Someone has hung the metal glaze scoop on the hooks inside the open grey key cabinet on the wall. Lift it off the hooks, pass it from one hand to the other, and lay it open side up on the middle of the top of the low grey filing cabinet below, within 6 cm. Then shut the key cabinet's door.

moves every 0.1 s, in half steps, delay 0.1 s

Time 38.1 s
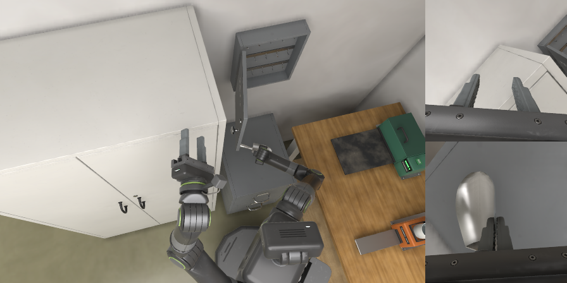C569 R580962404509594532475533409003e634893347 L490696330496508600564576496050e483761258

R502534497e498540503 L503534492e503538500
R502526497e501536506 L503528492e510530497
R501512498e502522507 Le512516497
hold
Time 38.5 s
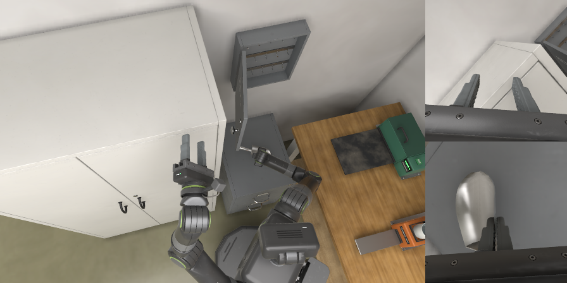C569 R580969404509594532475533409003e635902347 L490703330497508600564576496050e483769257

hold
hold
hold
R500510497
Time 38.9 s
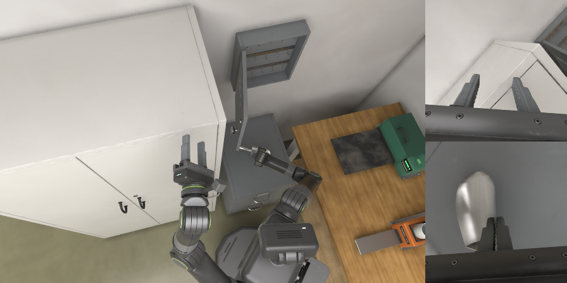C569 R580970404509594532475534409003e635903347 L490704329496508600564576496050e484769257

R500524497
R500530497502502501500
R501528498
R501524496 L502500494
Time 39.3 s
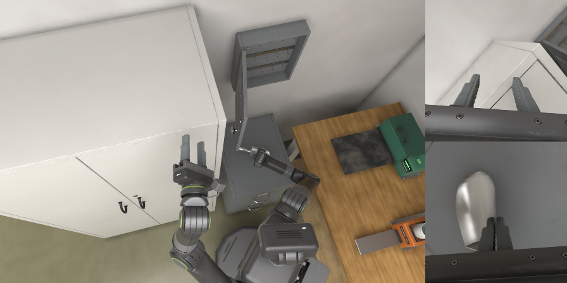C569 R580975404509594532475534409003e633905345 L490704330496508600564576496050e484769257

R500518497
R500514497
R500510497
R502506497502502501500
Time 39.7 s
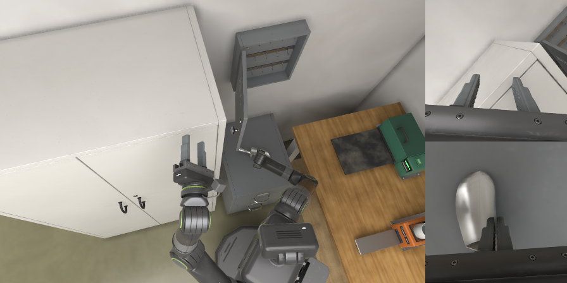C569 R580980404510594533475534409003e631907344 L490704329496508600564576496050e484769257

hold
hold
R501498498500500500500
hold
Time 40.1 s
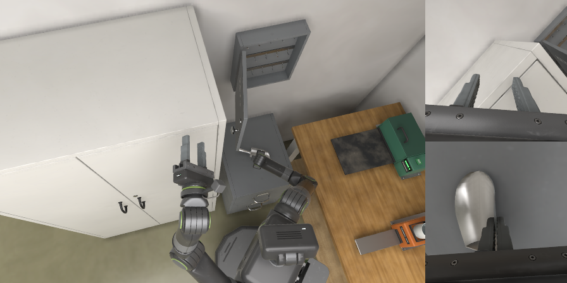C569 R580980404510594534474535410003e630908343 L490704329496508600564576496050e484769257

hold
hold
R500496497
hold
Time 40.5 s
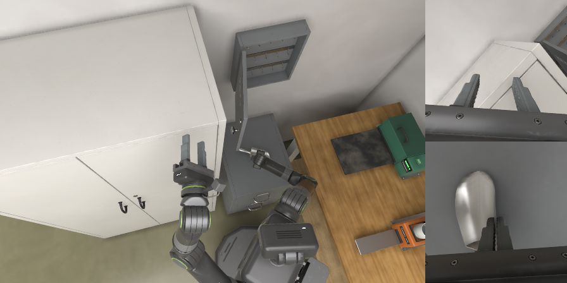C569 R580980404510594534474535410003e630908343 L490704330497508600564576496050e484769257

hold
R501498498
R501498498502500501527
hold
R501498498500500500500
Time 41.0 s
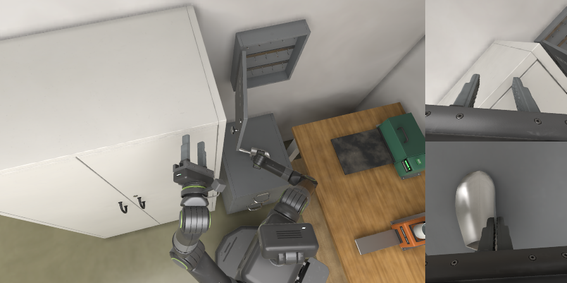C569 R580980404510594534474535410003e630908343 L490704329497508600564576496050e484769257

hold
hold
R500498497
hold
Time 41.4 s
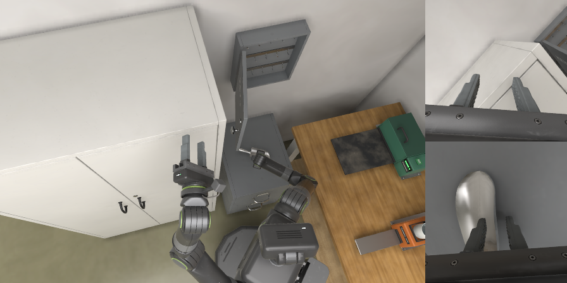C569 R580980404510594534474535410030e630908343 L490704329496508600564576496050e484769257

R499480492499500502500
R497454483
R491430488508498499500
R482418501524494498500
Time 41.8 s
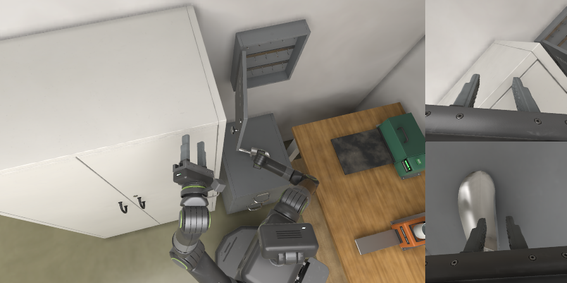C569 R579975403509594533474535410030e633906344 L490704330496508600564576496050e484769257

R472420514538490498500
R463428520547490500470
R459430519552490501500
R457426515553490502500
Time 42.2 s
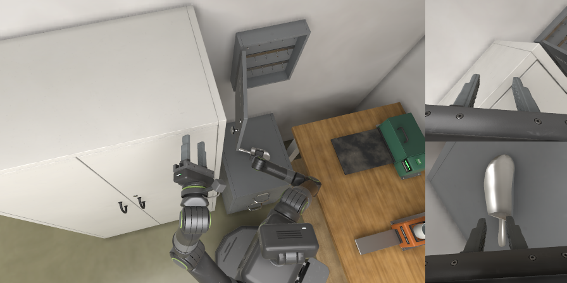C569 R573959405507582556480556420030e634907340 L490704329496508600564576496050e484769257

R457420508553490502500
R457416501553492502500
R458410496553492502500
R457406491553492502500
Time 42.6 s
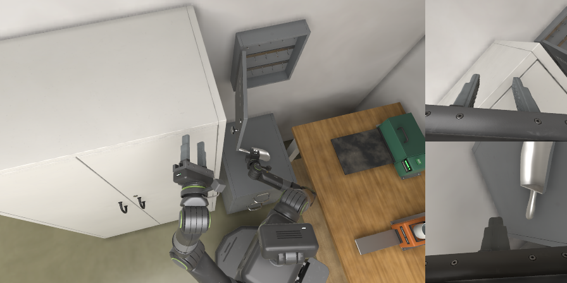C569 R564942407501555583483582446000e628914328 L490704329497508600564576496050e484769257

R457404488554490500500
R455404484556490499500
R451404482554490497500
R448406479554488497500
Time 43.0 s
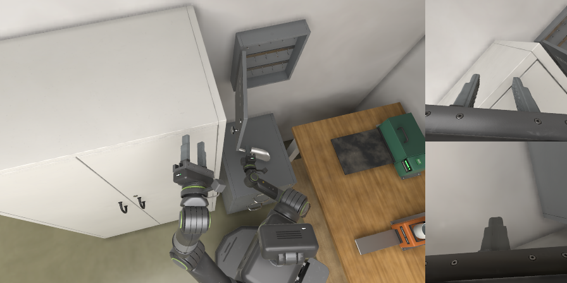C569 R555921405495518598485597481000e620920315 L490704329496508600564576496050e484769257

R445406480554488497500
R444408481552486496500
R444410481552486496500
R445410480552486496500
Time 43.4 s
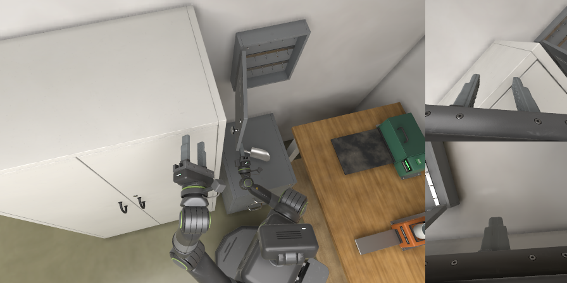C569 R545904402487484598487598514000e612922310 L490704329496508600564576496050e484769257

R449410478552488496500
R452410474552488496500
R455410470552488496500
R458414462551488498500
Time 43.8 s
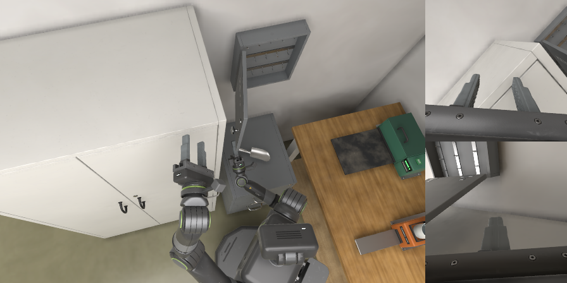C569 R532882397476445580486584553000e607923316 L490704329496508600564576496050e484769257

R462414457553488499500
R466416452551488498500
R473422455544490498500
R481432461536492499500
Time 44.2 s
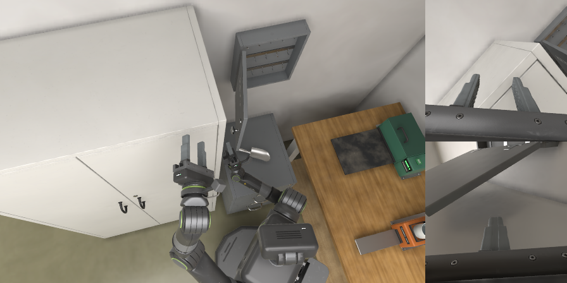C569 R523864389470420552481558579000e602922326 L490704329496508600564576496050e484769257

R489454475523496499500
R497480488
hold
hold
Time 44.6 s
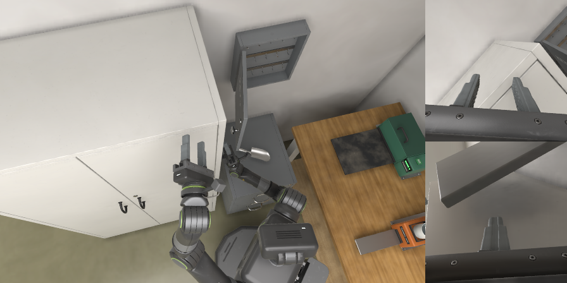C569 R520854384468412536479544587000e601921332 L490704330496508600564576496050e484769257

R502494497
R502470497
R502446497
R507438498502498501500
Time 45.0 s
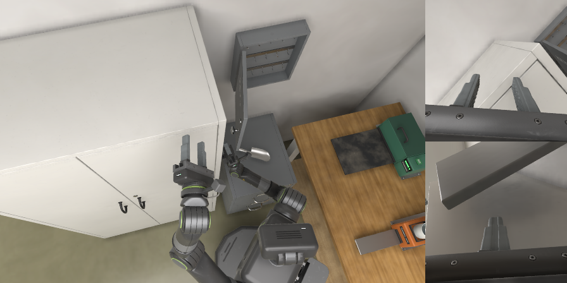C569 R520852384467413536479544587000e601921333 L490704329496508600564576496050e484769257

R515444496
R525464496
R534484495500502500500
R539496494500506500500
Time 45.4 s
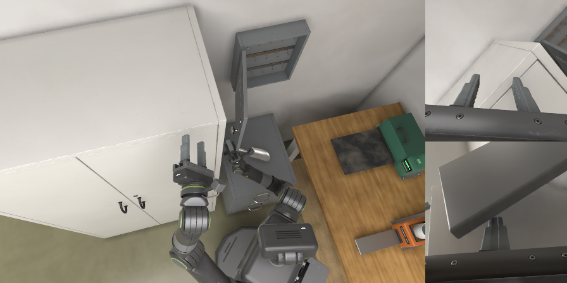C569 R523841384467412535478543587000e603918340 L490704330497508600564576496050e484769257

R546498494498508499500
R561498498497512498500
R576498504497518498500
R591498512496522499500
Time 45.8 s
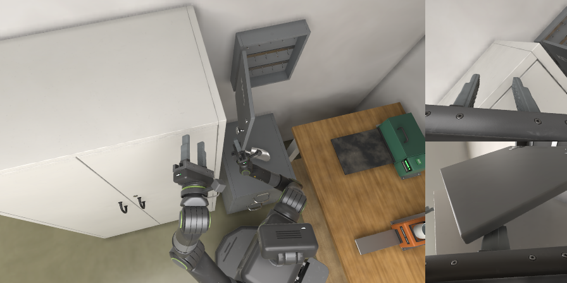C569 R533840383468413538484545588000e615915341 L490704329497508600564576496050e484769257

R597498519494524498500
R599498528494526498500
R597498537494526498500
R593500546493528500500
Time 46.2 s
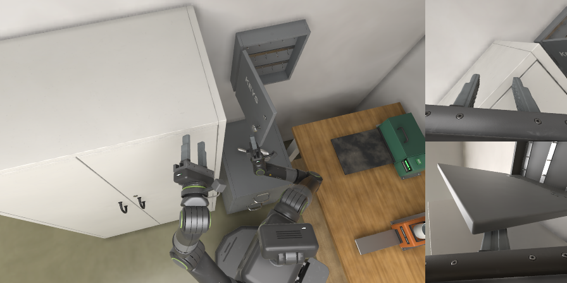C569 R554840388474415546500548588000e638899348 L490704329497508600564576496050e484769257

R589500555493528500500
R583498563492530501500
R578498570492530501500
R570498577492528501500
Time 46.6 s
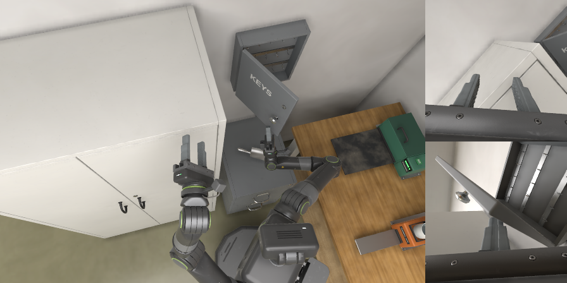C569 R572841401482419556518553583000e653872360 L490704329496508600564576496050e484770257

R563496583492528501500
R554496589492530501500
R544498592492528504500
R535498595492528504500
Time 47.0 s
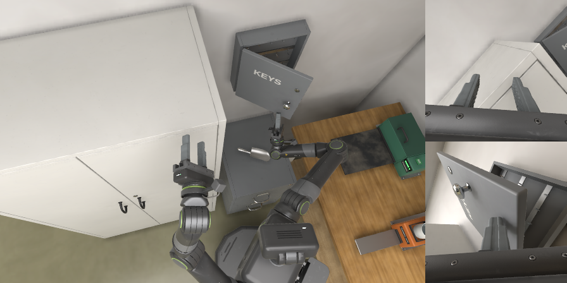C569 R585841419494423563535557574000e652849371 L490704329497508600564576496050e484770257

R525498595492530504500
R515498588492528504500
R509498576492522504500
R502498561493518502500
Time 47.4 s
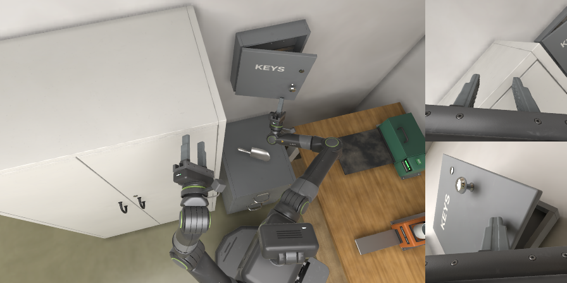C569 R591841440510426567548562562000e647854374 L490704329496508600564576496050e484769257

R497498548494514501500
R496498536496510502500
R496500522498508503500
R504508488499506502500
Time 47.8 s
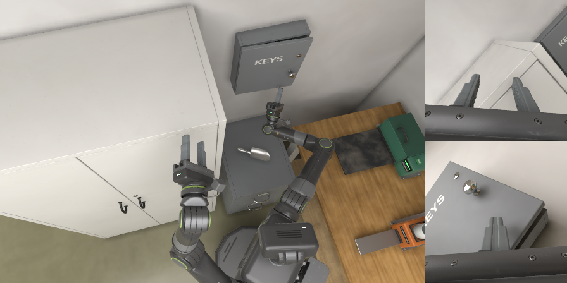C569 R590840452518429568554565553000e641862377 L490704329496508600564576496050e484769257

R512514454500502500540
R519520430500500500540
R521522421500500500540
R519520430502500501540
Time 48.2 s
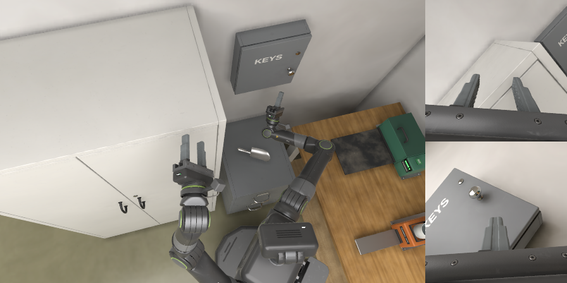C569 R592844445521430568555566551001e643863374 L490704330497508600564576496050e484769257

R514516443502500501540
R508508469500500500530
hold
R501498496
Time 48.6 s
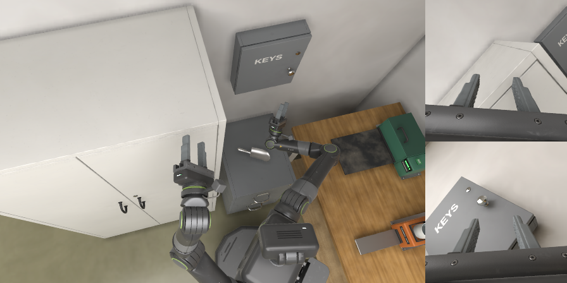C569 R595848434521430568555566551059e648863370 L490704329497508600564576496050e484769257

hold
hold
hold
hold
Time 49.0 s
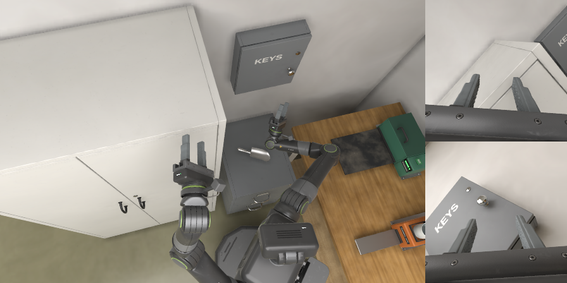C569 R595848434521430568555566551060e648863370 L490704330497508600564576496050e484769257

hold
hold
hold
hold
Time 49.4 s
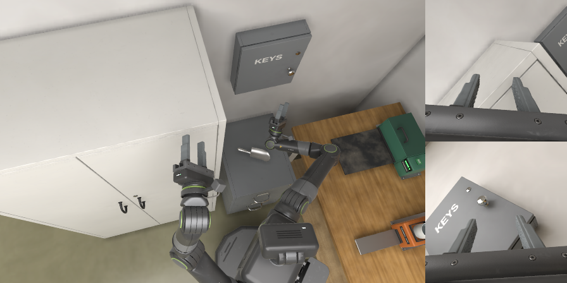C569 R595848433521430568555566551060e648863370 L490704329496508600564576496050e484769257

hold
hold
hold
hold
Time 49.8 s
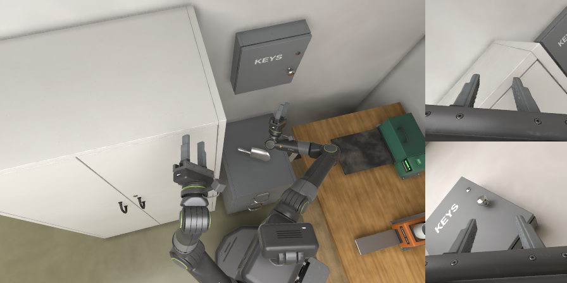C569 R595848433521430568555566551060e648863370 L490704329496508600564576496050e484769257

done
